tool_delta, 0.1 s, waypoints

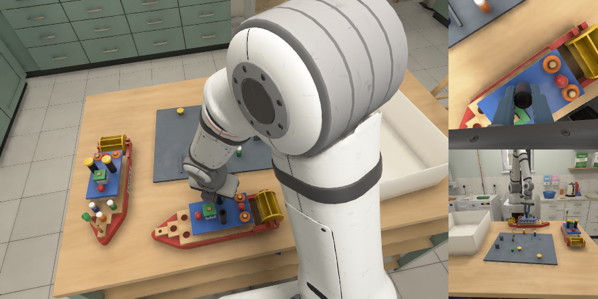R -44 668 360, 6 98 19, 95 0 -32, 20. Base. Camera 796, -4 79 61, 100 5 0

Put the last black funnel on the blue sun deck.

R499500505500500500480 B499500500
